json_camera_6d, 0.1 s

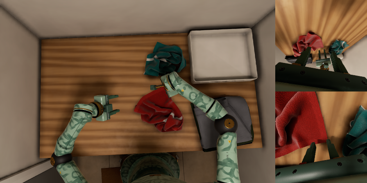R 156 -15 1191, -1 14 99, -40 -91 12, 33. L -104 58 1047, 56 -14 82, -7 -99 -12, 60. Base. Camera 2025, 0 -14 -99
{"right": {"position": [0.156, -0.015, 1.191], "rotation": [-0.917, 0.393, -0.066, -0.398, -0.909, 0.124], "gripper": 0.033}, "left": {"position": [-0.104, 0.058, 1.047], "rotation": [-0.827, -0.014, 0.561, -0.067, -0.990, -0.123], "gripper": 0.060}, "base": [0.000, 0.000, 0.000]}

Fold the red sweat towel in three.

{"right": {"position": [0.159, -0.015, 1.216], "rotation": [-0.920, 0.386, -0.066, -0.391, -0.912, 0.123], "gripper": 0.033}, "left": {"position": [-0.101, 0.057, 1.048], "rotation": [-0.828, -0.013, 0.560, -0.066, -0.990, -0.122], "gripper": 0.060}, "base": [0.001, -0.005, 0.002]}
